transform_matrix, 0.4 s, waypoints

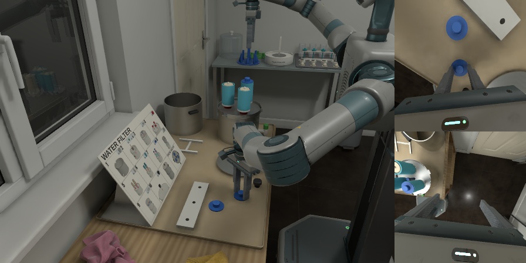R 525 -470 405, 0 0 -100, 0 -100 0, 128. L 456 277 20, 0 0 -100, 75 -67 0, 42. Base. Camera 362 1202 790, 24 -84 -48, -97 -25 -3
right matrix: 1.000 0.000 -0.002 0.525 0.000 -1.000 0.001 -0.470 -0.002 -0.001 -1.000 0.405; gripper: 0.128
left matrix: 0.666 0.746 0.001 0.456 0.746 -0.666 -0.002 0.277 -0.001 0.002 -1.000 0.020; gripper: 0.042
base: 0.000 0.000 0.000

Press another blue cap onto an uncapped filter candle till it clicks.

right matrix: 1.000 0.000 -0.003 0.525 0.000 -1.000 0.001 -0.470 -0.003 -0.001 -1.000 0.405
left matrix: 0.665 0.747 0.001 0.456 0.747 -0.665 -0.003 0.277 -0.001 0.003 -1.000 0.023; gripper: 0.014
